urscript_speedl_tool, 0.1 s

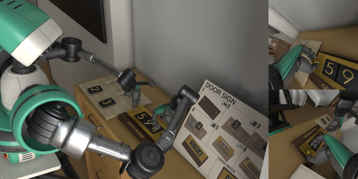R 84 826 1038, 1 100 0, -75 1 67, 38, tips 15 20 125, 24 73 125, 6 73 125, -10 40 66, -21 39 60. L -26 827 1223, -2 100 1, -17 1 -99, 16, tips 15 -32 124, 23 -64 125, 6 -63 124, -10 -43 56, -22 -42 51. Base. Camera 1701, -2 52 85, 100 4 0

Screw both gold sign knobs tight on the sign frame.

speedl(in_tool([-0.003, 0.004, 0.040, 0.00, 0.00, 0.00]), a=5) # right
rq_move(155) # right
set_thumb([0.000, 0.000, 0.000]) # right
set_index([0.000, 0.000, 0.000]) # right
set_middle([0.000, 0.000, 0.000]) # right
set_ring([0.000, 0.000, 0.000]) # right
set_little([0.000, 0.000, 0.000]) # right
speedl(in_tool([0.008, 0.003, 0.042, 0.00, 0.00, 0.00]), a=5) # left
rq_move(251) # left
set_thumb([0.000, 0.000, 0.000]) # left
set_index([0.000, 0.000, 0.000]) # left
set_middle([0.000, 0.000, 0.000]) # left
set_ring([0.000, 0.000, 0.000]) # left
set_little([0.000, 0.000, 0.000]) # left
set_base([0.000, 0.000, 0.00])
